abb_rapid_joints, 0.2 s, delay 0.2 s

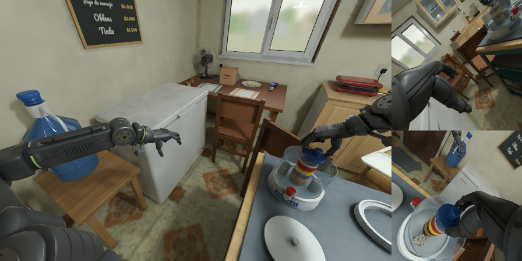R joints 103 21 -110 43 145 -78 -74, 634 -126 217, -1 0 -100, 1 100 0, 42, tips 13 11 105, 20 68 105, 5 61 105, -8 36 47, -18 35 43. L joints 107 99 -112 124 83 -33 2, 457 350 159, 28 -12 -95, -87 39 -31, 72, tips 12 3 104, 20 -81 105, 5 -82 105, -9 -34 55, -18 -33 50. Torso joints 691. Base. Head 30 35. Camera 129 45 557, 71 40 -58, 50 -87 0
T_ROB_R: MoveAbsJ [103.3,21.4,-109.6,43.3,144.7,-77.5,-74.1], vmax, fine, tool0;
T_ROB_R: g_MoveTo 41.6;
T_ROB_R: Set_thumb [13.0,10.7,104.6];
T_ROB_R: Set_index [20.4,68.5,105.2];
T_ROB_R: Set_middle [5.1,61.4,104.6];
T_ROB_R: Set_ring [-8.1,35.9,46.9];
T_ROB_R: Set_little [-18.3,34.9,42.6];
T_ROB_L: MoveAbsJ [107.2,99.4,-111.7,123.8,83.4,-32.7,1.9], vmax, fine, tool0;
T_ROB_L: g_MoveTo 72.0;
T_ROB_L: Set_thumb [12.2,3.2,104.5];
T_ROB_L: Set_index [20.5,-81.2,105.4];
T_ROB_L: Set_middle [5.3,-81.7,105.3];
T_ROB_L: Set_ring [-8.6,-33.7,55.3];
T_ROB_L: Set_little [-17.7,-32.9,50.2];
Set_torso [690.6];
Set_base [0.0,0.0,0.0];
Set_head [29.8,35.4];

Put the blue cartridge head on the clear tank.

T_ROB_R: MoveAbsJ [105.1,14.2,-127.4,32.5,164.1,-80.6,-81.6], vmax, fine, tool0;
T_ROB_R: g_MoveTo 26.8;
T_ROB_R: Set_thumb [16.6,39.7,97.5];
T_ROB_R: Set_index [17.9,47.3,100.5];
T_ROB_R: Set_middle [4.7,55.9,103.1];
T_ROB_R: Set_ring [-8.2,36.0,46.7];
T_ROB_R: Set_little [-18.1,34.9,42.6];
T_ROB_L: MoveAbsJ [107.2,99.4,-111.7,124.0,83.2,-32.8,2.1], vmax, fine, tool0;
T_ROB_L: Set_thumb [12.2,3.1,104.5];
T_ROB_L: Set_index [20.4,-81.4,105.3];
T_ROB_L: Set_middle [5.3,-82.4,105.3];
T_ROB_L: Set_ring [-8.7,-33.8,54.5];
T_ROB_L: Set_little [-18.2,-32.9,50.4];
Set_head [29.7,35.4];
